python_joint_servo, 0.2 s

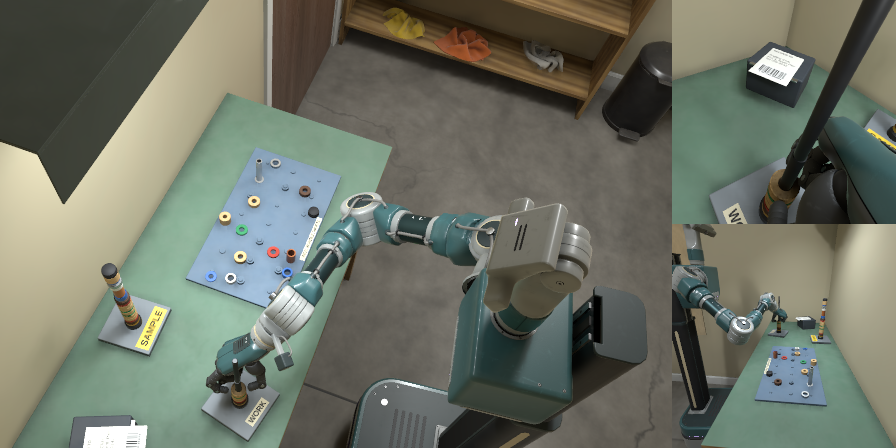R joints 52 23 -65 110 40 -69 64, 486 131 90, -13 38 -91, 94 34 0, 22, tips 16 21 107, 17 72 108, 7 44 70, -10 40 62, -22 40 55. Torso joints 645. Camera 335 460 1332, 3 -52 -85, -97 -22 10
arm.servo_j([0.908, 0.402, -1.133, 1.927, 0.691, -1.205, 1.108])
arm.gripper.move(0.022)
arm.move_thumb(0.016, 0.021, 0.107)
arm.move_index(0.017, 0.072, 0.108)
arm.move_middle(0.007, 0.044, 0.070)
arm.move_ring(-0.010, 0.040, 0.062)
arm.move_little(-0.022, 0.040, 0.055)
torso.move(0.645)

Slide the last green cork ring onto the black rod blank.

arm.move_middle(0.007, 0.044, 0.073)
arm.move_ring(-0.010, 0.040, 0.064)
arm.move_little(-0.022, 0.040, 0.057)
